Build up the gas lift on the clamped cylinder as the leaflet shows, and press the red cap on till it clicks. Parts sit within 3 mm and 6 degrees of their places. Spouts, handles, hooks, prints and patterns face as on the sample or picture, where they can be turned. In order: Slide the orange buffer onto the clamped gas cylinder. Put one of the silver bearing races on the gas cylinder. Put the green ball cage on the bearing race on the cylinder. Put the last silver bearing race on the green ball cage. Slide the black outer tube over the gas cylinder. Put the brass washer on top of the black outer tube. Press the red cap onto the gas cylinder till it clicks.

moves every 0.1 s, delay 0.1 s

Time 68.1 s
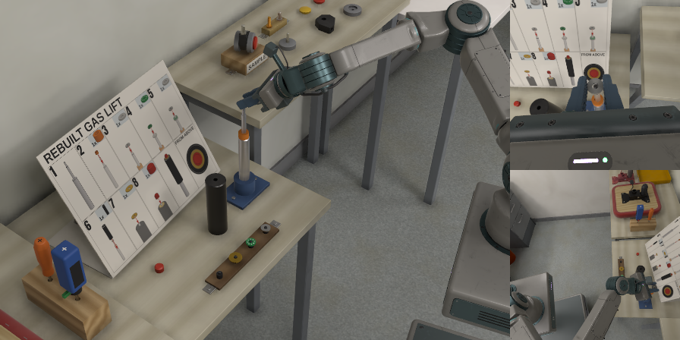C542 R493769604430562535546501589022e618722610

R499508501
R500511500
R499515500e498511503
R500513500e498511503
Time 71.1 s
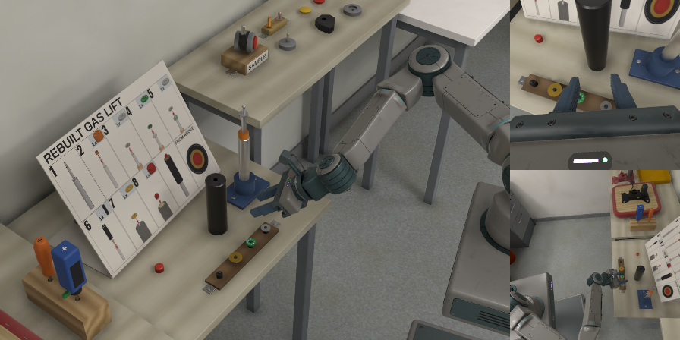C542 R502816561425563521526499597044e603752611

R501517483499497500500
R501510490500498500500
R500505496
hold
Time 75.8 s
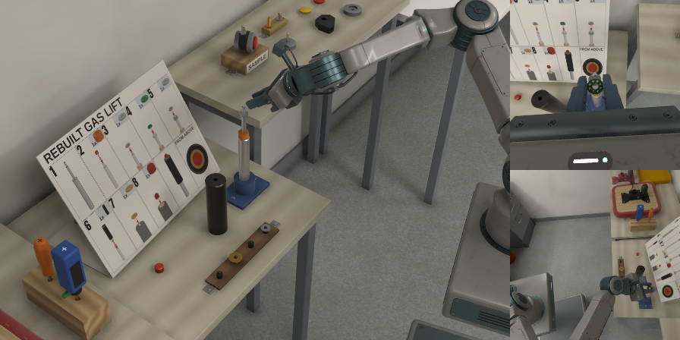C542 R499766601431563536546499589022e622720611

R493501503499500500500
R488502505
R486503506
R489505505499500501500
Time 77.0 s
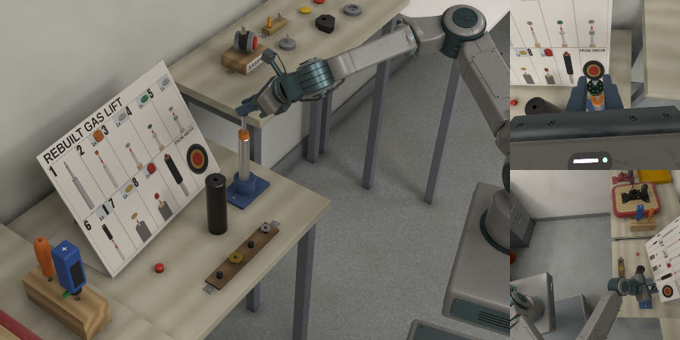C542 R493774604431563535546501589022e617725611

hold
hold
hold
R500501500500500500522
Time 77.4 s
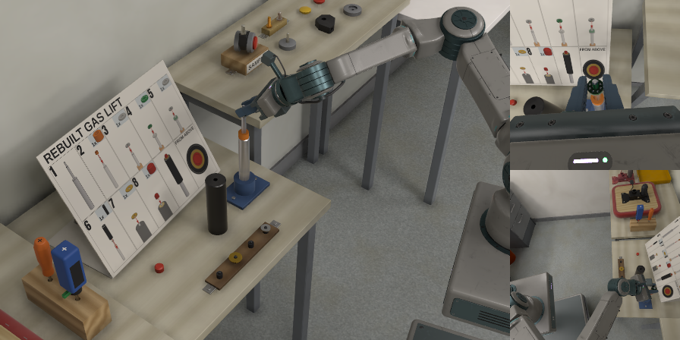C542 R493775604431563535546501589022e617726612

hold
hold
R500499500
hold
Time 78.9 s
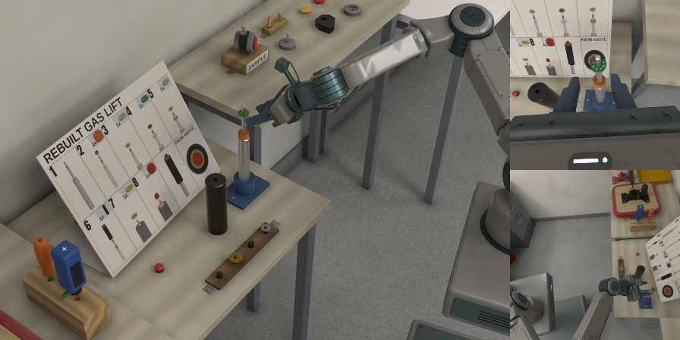C542 R501777597431563536547501589044e621725612

R508540472500502500500e483523501
R508541472e480525499
R507541472500502499500e480526499
R508540472500502499500
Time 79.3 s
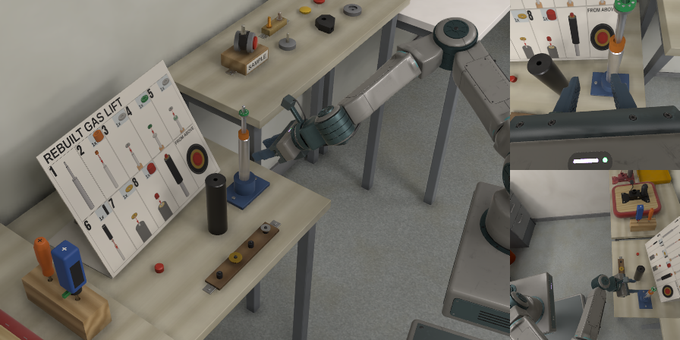C542 R505794585432563537549501587044e614735613

R508540471500502499500
R507540472500502499500
R507539474
R507533477500502500500
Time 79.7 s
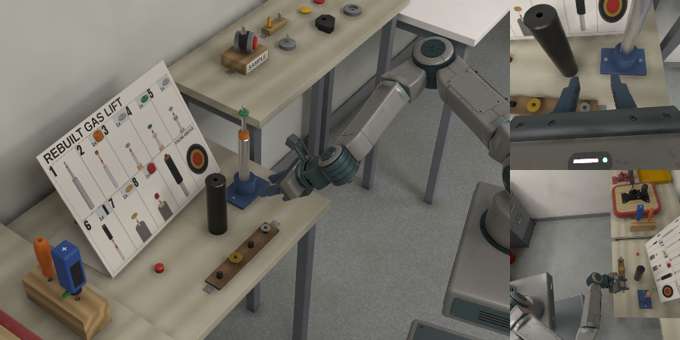C542 R508811573434564540552500586044e604747611

R506527481
R503519487e491518495
R502511493
R501505497
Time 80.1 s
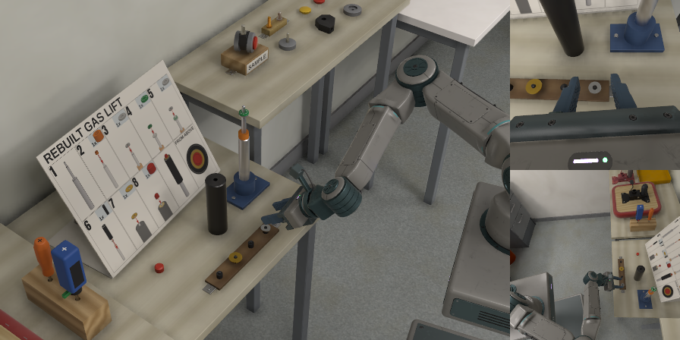C542 R510824564435564541553500585044e598757608

hold
hold
hold
R499502501
R498507502
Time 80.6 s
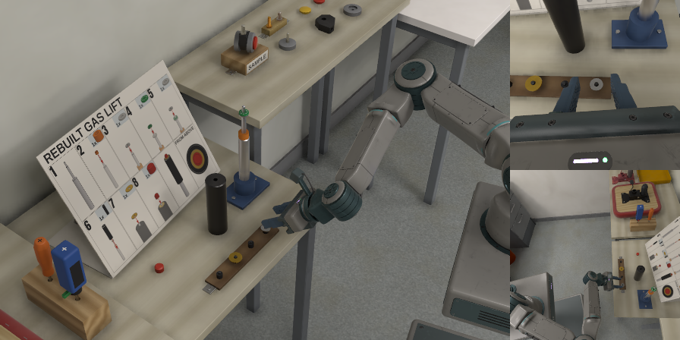C542 R510825563435564541553500585044e597758607

R496513503
R494516504
R494516504
R495513503
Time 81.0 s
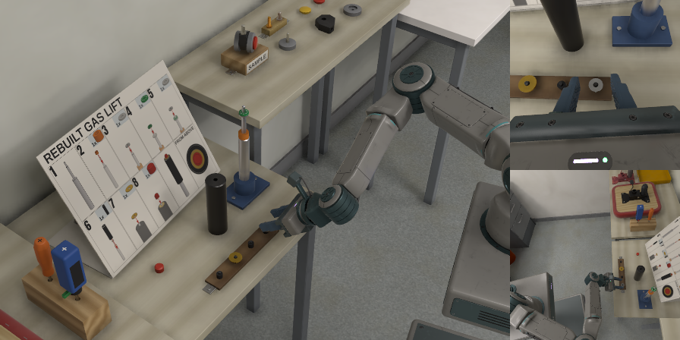C542 R509830565435564541553500585044e596761607

R496510502
R497507502
R498504501
hold
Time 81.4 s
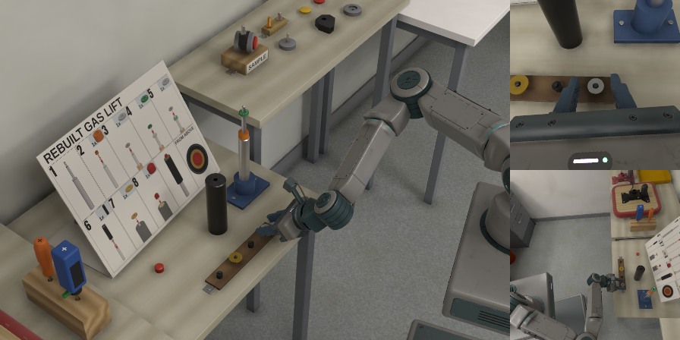C542 R507834566435564541553500585044e596764606

hold
R500499500500500500468
hold
hold
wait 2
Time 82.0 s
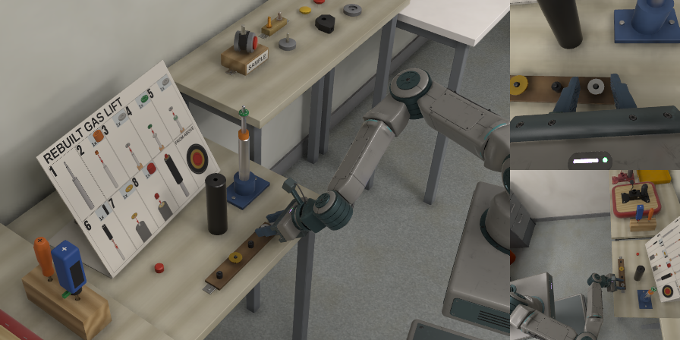C542 R506835566435564541553500585044e596764606

hold
hold
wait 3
R500496500
R500490501
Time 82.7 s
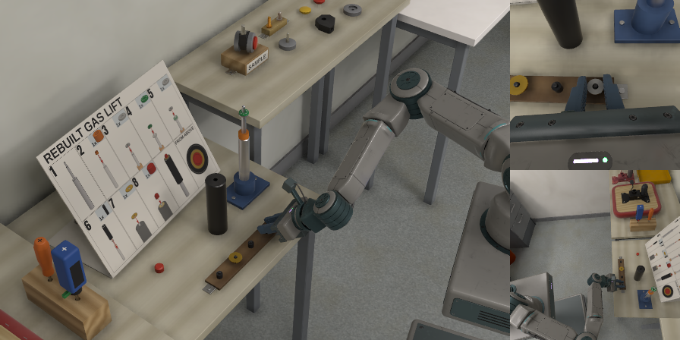C542 R506835566435564541553500585023e596764606

R500482502
R500475503
R498467508e508478506
R497462513500499500500
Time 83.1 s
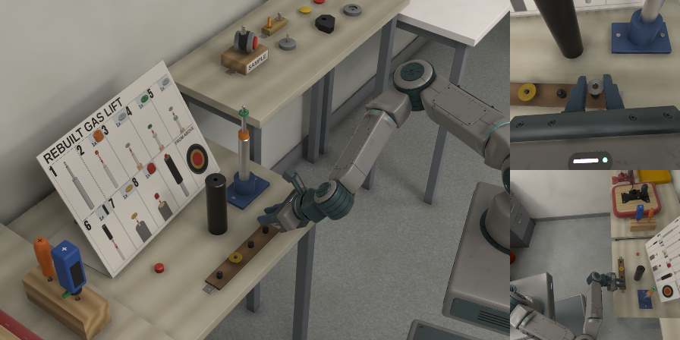C542 R506826567435564541553500585023e597759607

R497457517
R496455518500498500500e518467507
R496454519e519469506
R496454520500499500500e520469505
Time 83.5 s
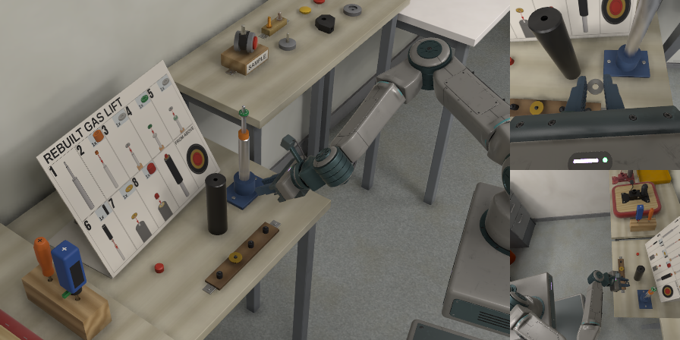C542 R505807574434564539551500586023e603745610

R496454519500498500500e519469502
R496454519e519470501
R496454520500499500500e517472499
R495455520500498500500e517473498
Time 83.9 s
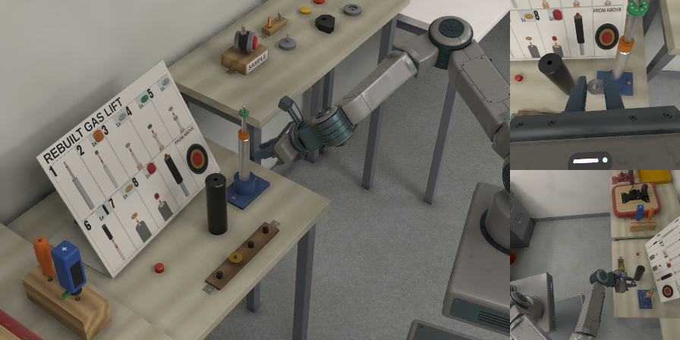C542 R503787583433564538549500587023e611732611

R495457522e517477498
R495461526500499500500e516482499
R494472528500499500500e513490500
R494484527500498500500
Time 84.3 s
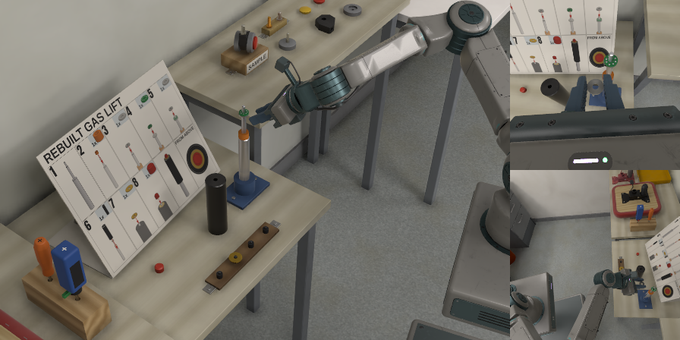C542 R501769593433565536547500588023e619722611

R496494521
R497498514
hold
hold
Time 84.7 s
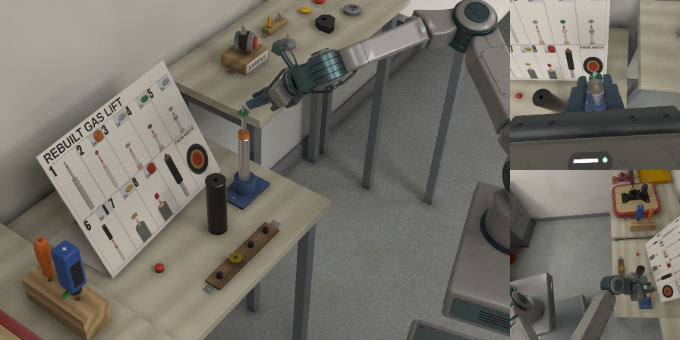C542 R499766601432565535546500589023e622721611

hold
R497501502
R494502503
R489502505
R486502506500500501500
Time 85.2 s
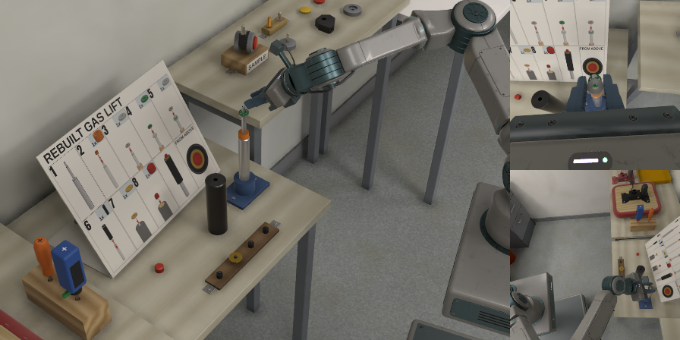C542 R498767602432565535546500589023e621722611

R488504505499500501500
R493505503
R498507502
R500509500
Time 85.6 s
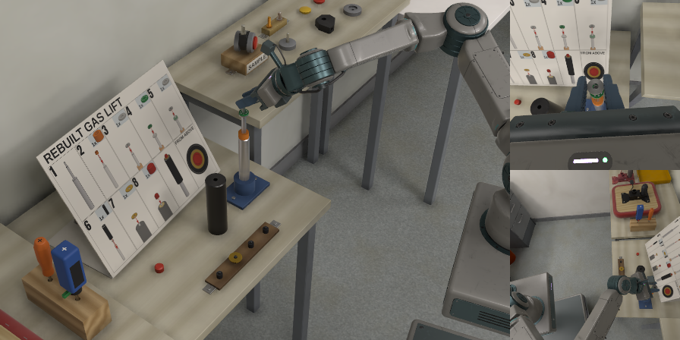C542 R493768604432564534546501589023e617723611

R500511500e499509503
R500512500e499510503
R500508500
hold
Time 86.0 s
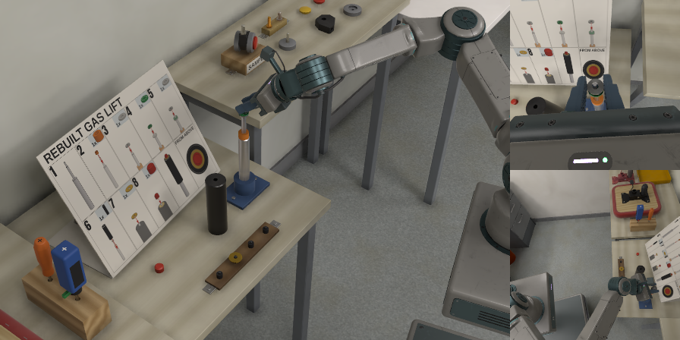C542 R493773604432564535546501589023e617727612

hold
hold
R500500500500500500521
hold
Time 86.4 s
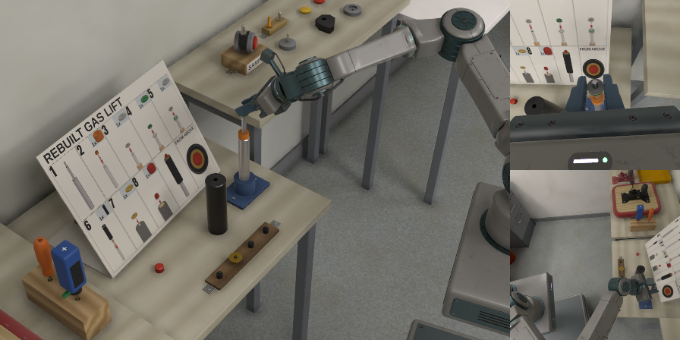C542 R493774604432564534546501589023e617727612

hold
hold
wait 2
R504499498
R508497495500500500503
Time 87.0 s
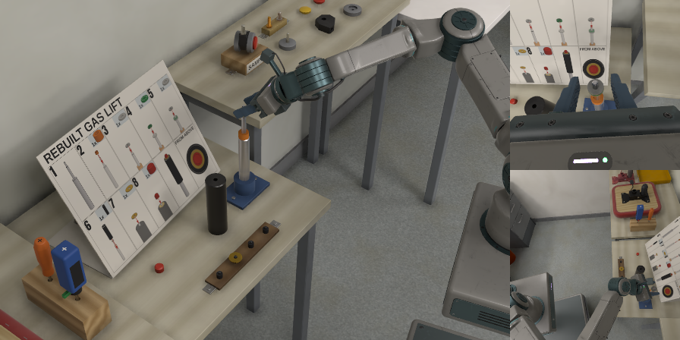C542 R493774604432564534546501589044e617727612

R512494487
R511493477500501500509
R497498468501502501500e484496494
R481505462501503501509e464503489
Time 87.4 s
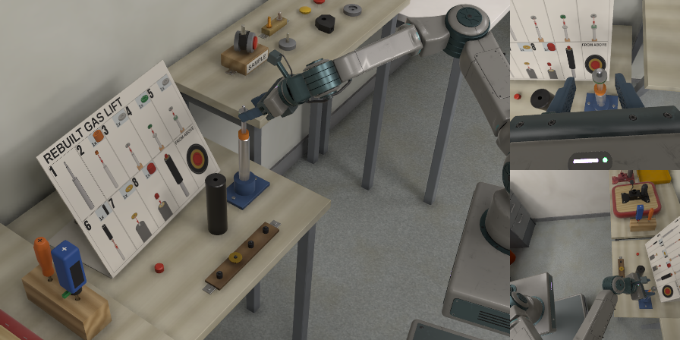C542 R497772598432564535547501589056e619724611

R473517462501503500500e456509486
R474524465501503501506e456514484
R477530468501503501500e459518484
R479532471501502501504e463519484
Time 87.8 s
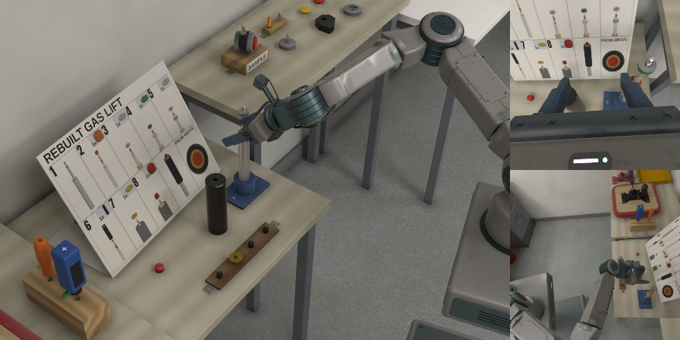C542 R488778582433563539550500586071e602728606

R482529475501502501500e470518486
R486524481e476518488
R491517487500501500500
R495510493
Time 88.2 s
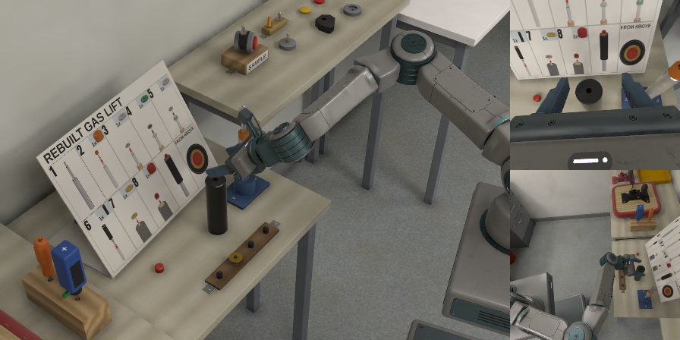C542 R480790572433562542553500585075e588736600

R498505497
hold
hold
hold
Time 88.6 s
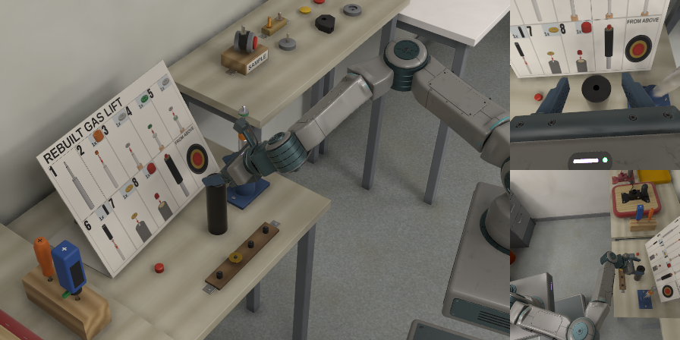C542 R478793570434562542553500585075e585738598

R500503500
R498508501
R496515503
R494520504
R494521503
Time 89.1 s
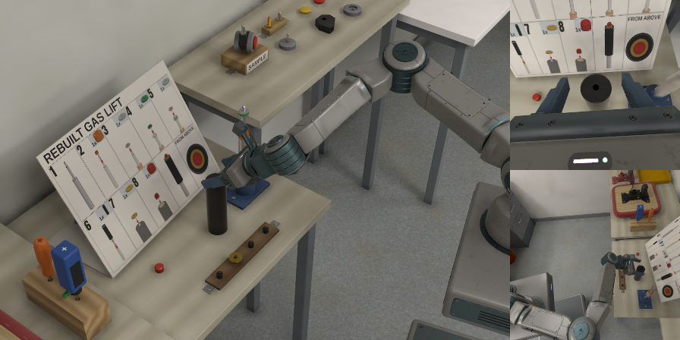C542 R477797570434562542553500584075e585740598

R495518503
R496515502
R497514502
R497511502
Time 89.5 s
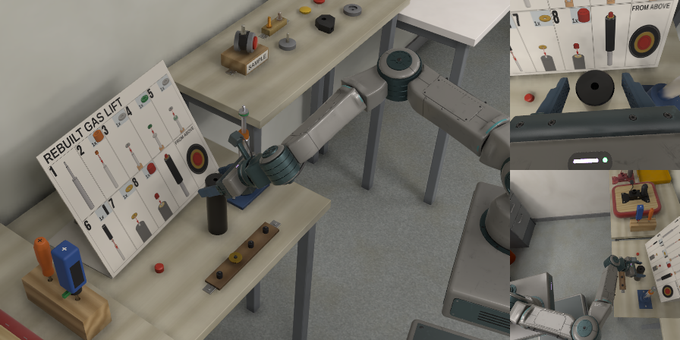C542 R475805572434562542553500585075e583745597

R498508502
hold
R500501500
R500500500500500500463
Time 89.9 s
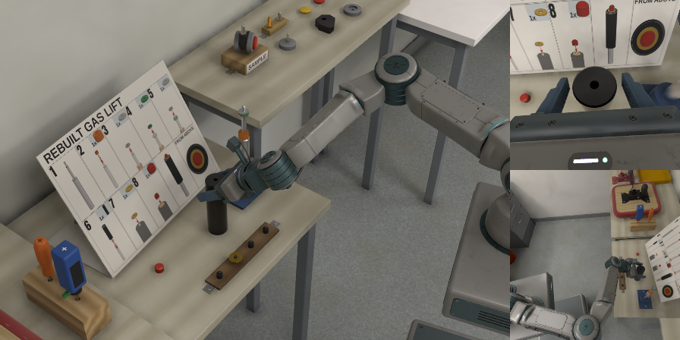C542 R474809572434562542553500585075e582747597

hold
hold
hold
hold
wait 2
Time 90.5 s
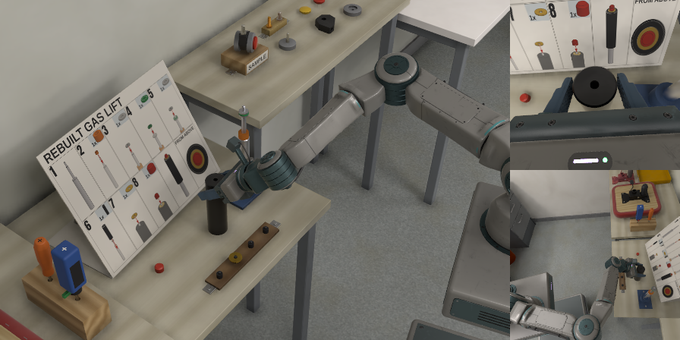C542 R474809572434562542553500585049e582747597

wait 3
R500495500
R500489500
R501478501e505490503
R502470503
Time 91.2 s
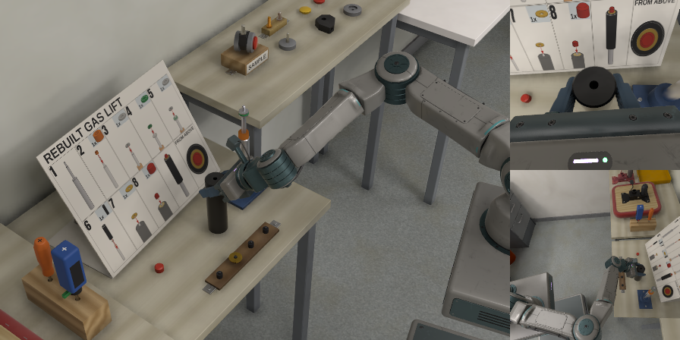C542 R474807572434562542553500585050e582746597

R504462507
R506456511500499501500
R507451514500498501500
R508449515501498500500e520473507
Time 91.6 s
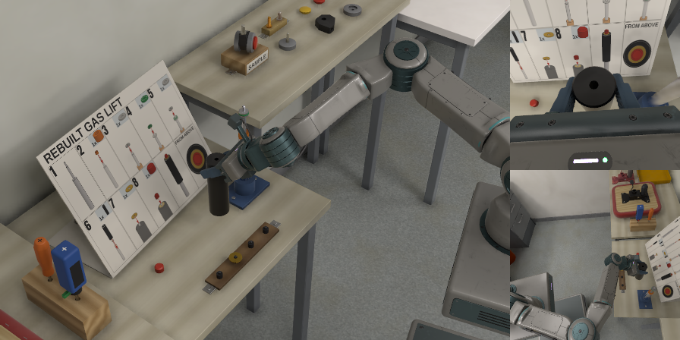C542 R476792575433562541553500585050e587737599

R508449515
R507449515500499500500
R507449516500498501500
R508449516e519478502
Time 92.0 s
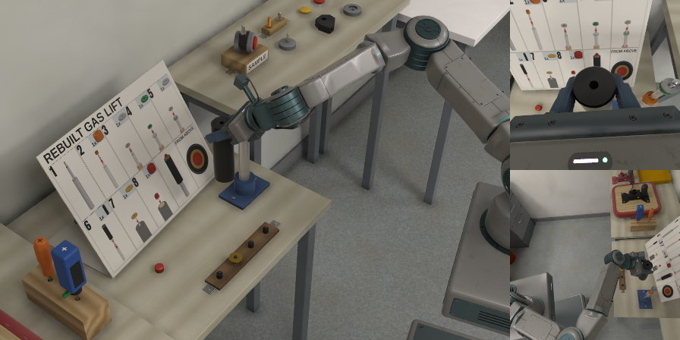C542 R479770582433562540551500586050e595724601

R508449516500499500500
R508450516500499500500
R509451518501498501500
R511455521e518487502
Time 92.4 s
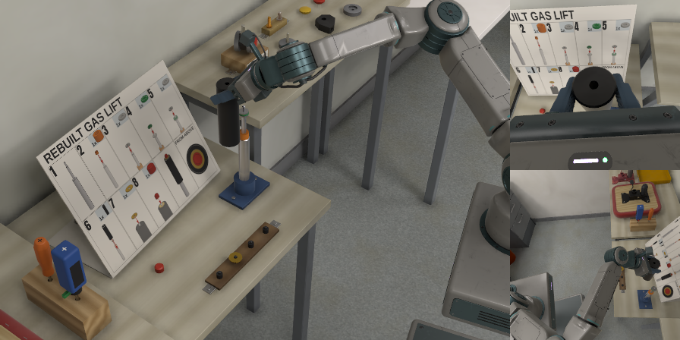C542 R482748589432562538549500587050e604714601

R512467525500499500500
R512480525500499500500
R510490520
R507497513500499500500
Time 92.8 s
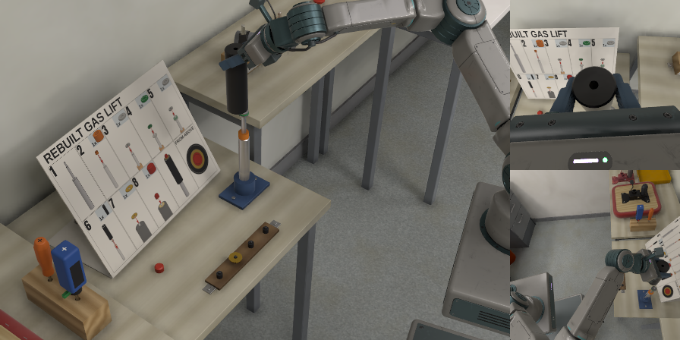C542 R487734599431562537547500588050e612710603

R503500506
hold
hold
hold
